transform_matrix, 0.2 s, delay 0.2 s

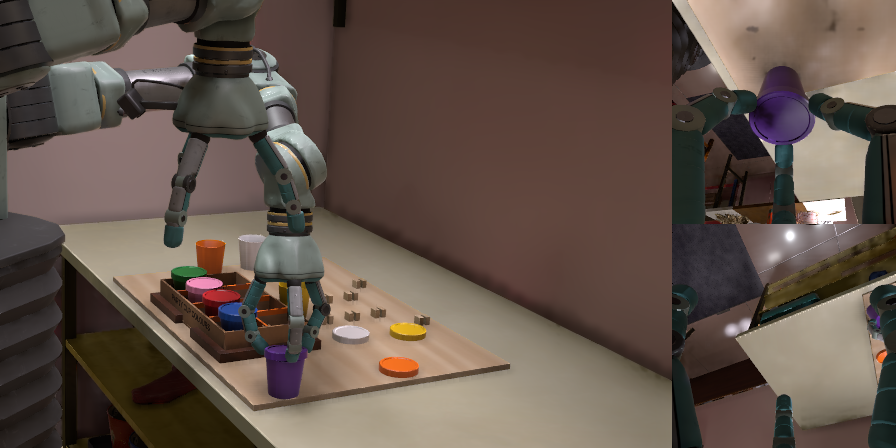R 449 57 311, 0 0 -100, 0 100 0, 142, tips 0 -82 147, 71 41 147, -71 41 147. L 404 324 75, 10 -13 -99, 39 92 -8, 49, tips 0 31 145, 30 -16 146, -29 -16 146. Base. Camera 1019 -914 598, -40 88 -25, 90 42 6
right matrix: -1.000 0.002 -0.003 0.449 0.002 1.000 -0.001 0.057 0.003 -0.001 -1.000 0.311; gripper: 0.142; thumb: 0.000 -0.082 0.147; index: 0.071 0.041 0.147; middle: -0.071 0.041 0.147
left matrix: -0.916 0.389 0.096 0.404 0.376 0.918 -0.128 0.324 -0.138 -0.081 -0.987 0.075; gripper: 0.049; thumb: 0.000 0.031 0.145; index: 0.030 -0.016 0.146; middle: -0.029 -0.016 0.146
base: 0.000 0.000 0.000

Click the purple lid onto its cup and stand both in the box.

right matrix: -1.000 0.002 -0.003 0.449 0.002 1.000 0.000 0.057 0.003 0.000 -1.000 0.311
left matrix: -0.923 0.385 -0.001 0.404 0.385 0.923 -0.002 0.324 0.000 -0.002 -1.000 0.072; gripper: 0.034; thumb: 0.000 0.007 0.135; index: -0.004 0.002 0.127; middle: 0.005 0.001 0.128
